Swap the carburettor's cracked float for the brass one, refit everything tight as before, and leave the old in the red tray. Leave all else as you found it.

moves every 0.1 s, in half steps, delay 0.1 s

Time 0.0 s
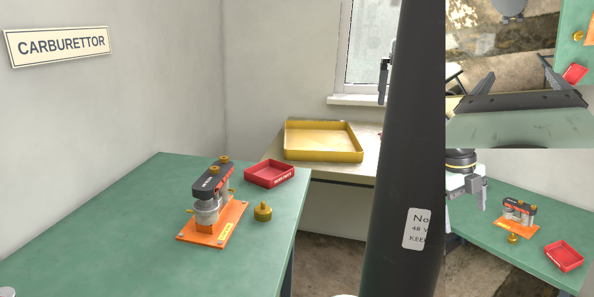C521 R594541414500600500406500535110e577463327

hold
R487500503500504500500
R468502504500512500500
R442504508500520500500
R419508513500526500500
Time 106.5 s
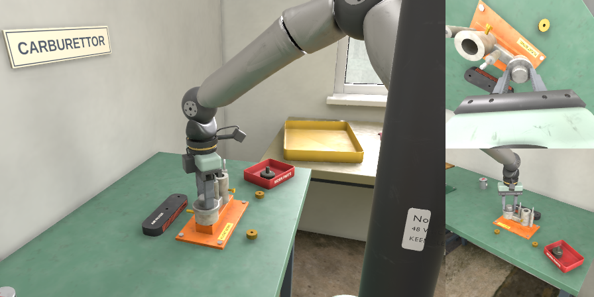C521 R483596418500600500546500411043e551493377

R500500500500394500500
R500500500500394500500
R500500500500394500500
R500500500500394500500
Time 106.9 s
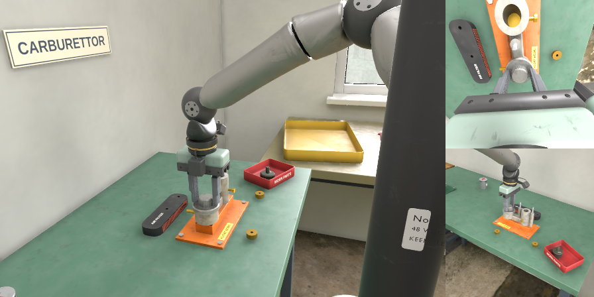C521 R483596418500600500596500474043e556497382

R500500500500394500500e526528527
R500500500500394500500
R500500500500396500500
R500500500500412500500
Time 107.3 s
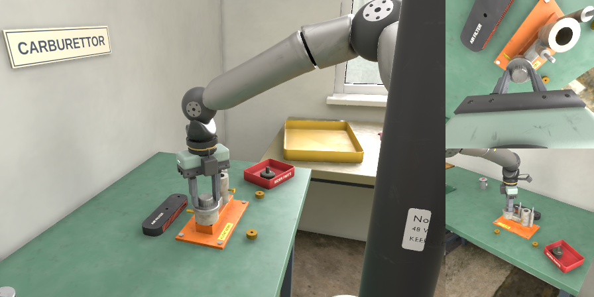C521 R483596418500600500585500553043e562502388

R500500500500452500500
hold
R500500500
R502500500500502500460
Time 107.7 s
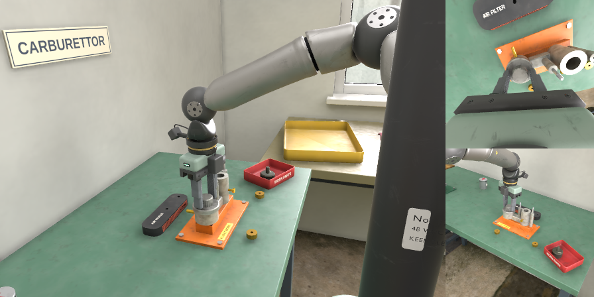C521 R483596417500600500557500582043e564505390

R500500500500500500460
R500500500500500500460
R500500500500500500490
R500500500500518500490
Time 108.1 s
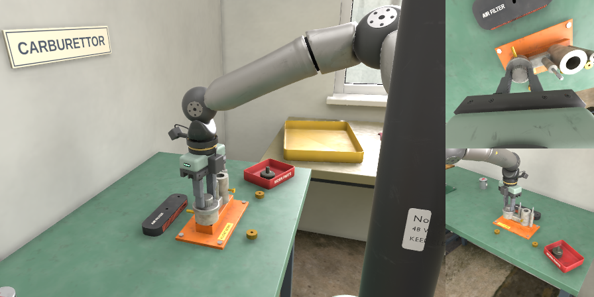C521 R484596417500600500557500582034e564505390

R500500500500560500490
R500500500500592500500
R500500500500604500500
R500500500500606500500
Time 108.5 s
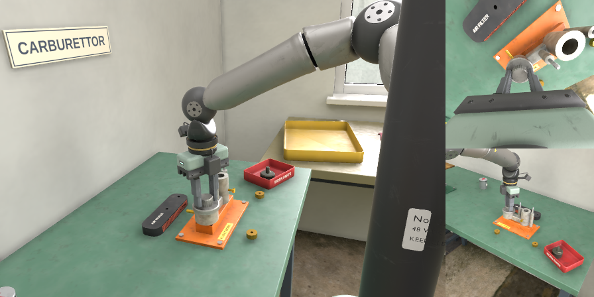C521 R483596417500600500585500553034e561502388

R500500502500606500500
R500500502500606500500
R500500502500606500500
R500500500500606500500
